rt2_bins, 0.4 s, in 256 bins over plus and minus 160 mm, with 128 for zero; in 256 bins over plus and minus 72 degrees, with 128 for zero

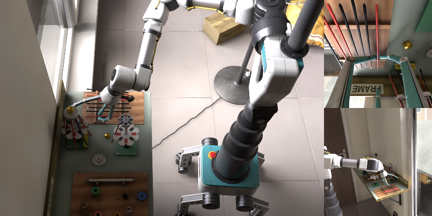R 642 -11 26, 37 3 -93, 39 90 19, 85, tips 0 -10 200, 9 5 200, -108 63 186. Base. Camera 421 857 1493, -3 -53 -84, -100 -5 6

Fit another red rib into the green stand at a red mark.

0 128 128 128 128 128 128 142 128 132 127 124 126 127 128 128 128 128 128 128
